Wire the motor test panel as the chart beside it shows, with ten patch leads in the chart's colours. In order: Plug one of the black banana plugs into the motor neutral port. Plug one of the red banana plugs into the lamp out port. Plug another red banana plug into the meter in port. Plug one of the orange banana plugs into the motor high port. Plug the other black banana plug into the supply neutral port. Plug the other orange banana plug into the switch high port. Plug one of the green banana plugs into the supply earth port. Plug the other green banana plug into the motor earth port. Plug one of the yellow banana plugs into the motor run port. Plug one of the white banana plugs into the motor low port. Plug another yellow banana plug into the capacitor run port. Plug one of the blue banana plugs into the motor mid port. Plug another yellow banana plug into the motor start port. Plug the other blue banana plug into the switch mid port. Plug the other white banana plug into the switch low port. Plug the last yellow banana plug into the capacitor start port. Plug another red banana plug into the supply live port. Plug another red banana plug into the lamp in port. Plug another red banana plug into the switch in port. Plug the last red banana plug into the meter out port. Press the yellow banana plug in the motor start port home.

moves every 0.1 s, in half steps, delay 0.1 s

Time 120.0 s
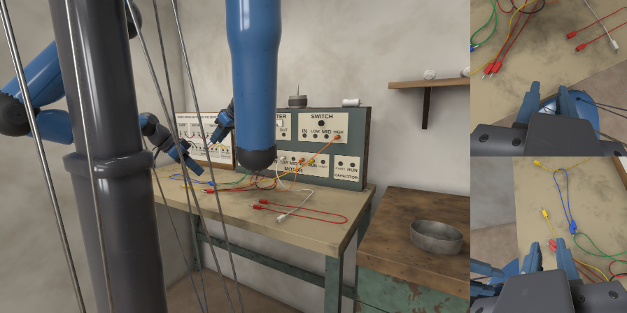C513 R476547499444572541559500581024e510537401 L466567464563575522532500405027e381508389

R428576548498488499500
R428578548499488497500
R430578547499490496500
R435578545499492496500
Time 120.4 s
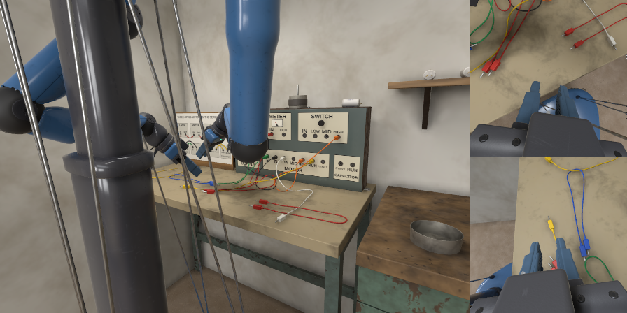C513 R459564509440573534549500587024e505534411 L465567464563575520531500405027e386507385

R446578537499492497500
R462576528501494498500
R477564518
R493546508500500500500
